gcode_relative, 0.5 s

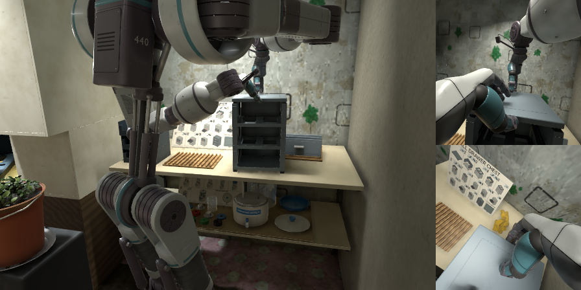R 739 148 1111, -37 -21 -91, 79 44 -42, 56, tips 21 19 153, 30 96 155, 5 96 154. L 607 78 1110, 78 -13 -62, -50 -73 -47, 55, tips 23 -21 153, 30 -96 155, 5 -96 155. Base. Camera -523 -640 1253, 74 62 -27, 63 -77 -3

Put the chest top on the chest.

T1 G91 G1 X0.9 Y1.3 Z-6.9 A0.0 B0.0 C0.0 S40.5
T1 M100 (index) -0.4 1.2 0.1
T1 M100 (middle) 0.9 1.0 0.0
T2 G91 G1 X-0.9 Y-1.5 Z-8.1 A0.0 B0.0 C0.0 S39.7
T2 M100 (thumb) -1.9 1.5 0.9
